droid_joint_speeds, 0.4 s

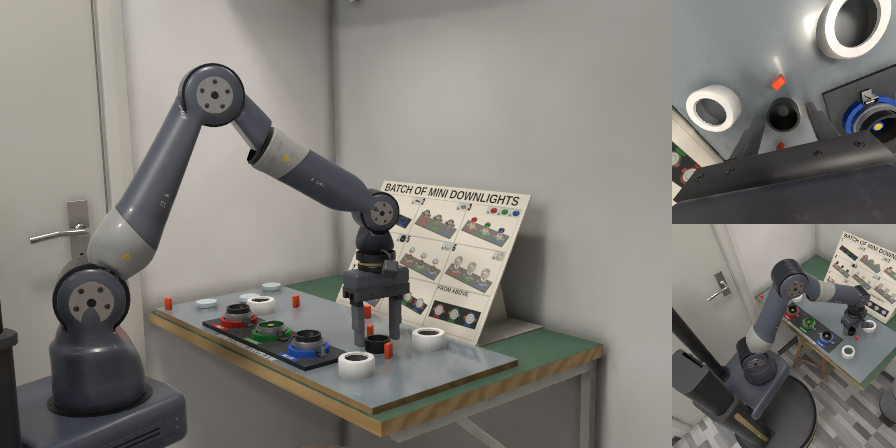R joints 36 38 83 0 58 75, 442 -278 39, 0 0 -100, -93 37 0, 62. Torso joints 425. Base. Camera -649 -1051 453, 78 61 -16, 61 -79 -3

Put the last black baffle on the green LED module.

[0.00, 0.00, -0.01, 0.00, 0.01, 0.00, 0.81, 0.000, 0.000, 0.000, 0.000]
